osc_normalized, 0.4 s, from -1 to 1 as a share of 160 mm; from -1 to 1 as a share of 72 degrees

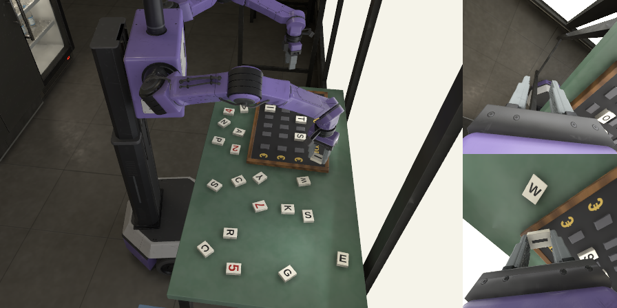R 598 -268 882, 0 0 -100, -80 60 0, 42. L 588 324 883, 0 0 -100, 20 -98 0, 41. Base. Camera 236 -1225 1896, 4 70 -72, 100 -5 1

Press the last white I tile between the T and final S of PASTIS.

[-0.071, 0.607, -0.003, -0.001, -0.001, 0.169, 0.31, 0.000, 0.000, 0.000, 0.000, 0.000, 0.000, 0.13, 0.000, 0.000, 0.000]
